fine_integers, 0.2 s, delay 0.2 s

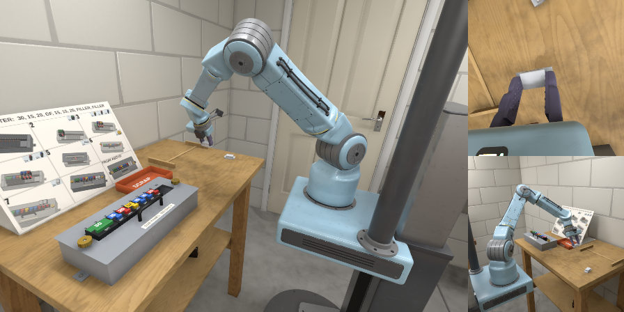R 540 -39 1024, -5 -50 -87, -100 10 0, 33. Camera 104 747 1325, 35 -86 -37, -91 -40 6
54023,-3917,102368,18231,-20109,4922,3261

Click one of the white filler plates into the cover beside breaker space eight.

52928,7056,102509,18599,-19806,4967,0
